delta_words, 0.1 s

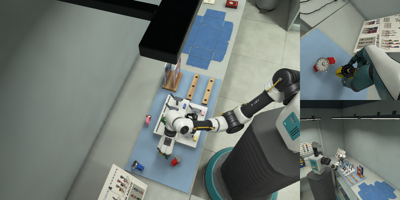R 8 1275 403, -7 100 0, -33 -2 -94, 20, tips 15 22 124, 15 70 126, 6 44 65, -10 40 58, -21 41 53. Base. Camera 1397, -6 87 49, 100 7 0

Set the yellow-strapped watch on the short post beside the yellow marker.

R right 40 up 11 away 39 cw 1 tipright 1 close 15t501515497i502486497m500500498r500501499l500500499 B500500500
